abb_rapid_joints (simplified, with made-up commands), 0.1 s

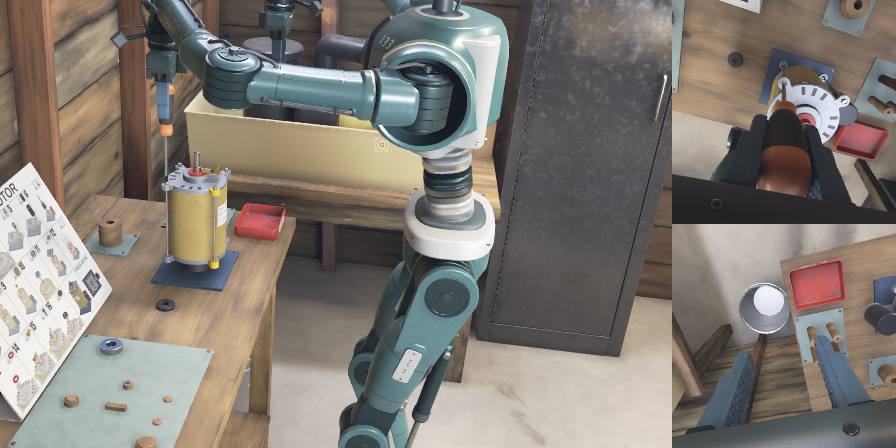R joints 119 69 -104 118 105 -97 48, 375 -305 384, -1 -1 -100, -1 100 -1, 50. L joints 93 15 -79 71 89 -102 -119, 532 52 370, 1 0 -100, 7 -100 0, 29. Torso joints 479. Base. Camera 67 1611 921, 7 -90 -43, -99 -11 7
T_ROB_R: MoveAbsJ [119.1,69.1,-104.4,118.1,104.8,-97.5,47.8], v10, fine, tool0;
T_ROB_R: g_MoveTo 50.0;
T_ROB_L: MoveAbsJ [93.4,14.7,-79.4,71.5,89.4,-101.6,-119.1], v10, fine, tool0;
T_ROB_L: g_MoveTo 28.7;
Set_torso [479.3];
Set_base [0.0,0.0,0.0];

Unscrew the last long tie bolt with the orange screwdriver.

T_ROB_R: MoveAbsJ [119.2,68.9,-104.3,117.8,105.0,-97.7,47.8], v20, fine, tool0;
T_ROB_L: MoveAbsJ [93.6,14.6,-79.9,71.3,89.5,-101.3,-96.2], v20, fine, tool0;
T_ROB_L: g_MoveTo 0.7;
Set_torso [477.1];
Set_base [0.0,0.1,0.0];
